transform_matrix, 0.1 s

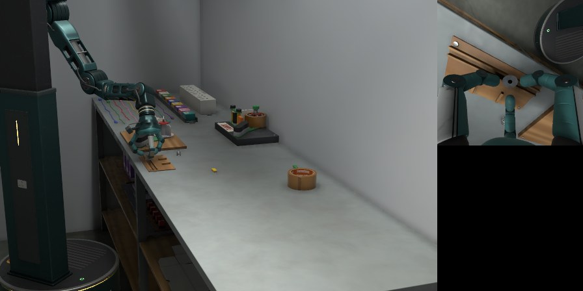R -52 -527 824, 0 1 -100, 72 70 0, 39, tips 0 -28 137, 24 14 137, -24 14 137. Base. Camera -2024 -1818 1526, 86 43 -27, 45 -89 0
matrix: -0.697 0.717 -0.003 -0.052 0.717 0.697 0.006 -0.527 0.006 0.002 -1.000 0.824; gripper: 0.039; thumb: 0.000 -0.028 0.137; index: 0.024 0.014 0.137; middle: -0.024 0.014 0.137
base: 0.000 0.000 0.000

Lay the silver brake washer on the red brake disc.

matrix: -0.697 0.717 -0.003 -0.052 0.717 0.697 0.006 -0.527 0.006 0.002 -1.000 0.819; thumb: 0.000 -0.029 0.137; index: 0.024 0.013 0.137
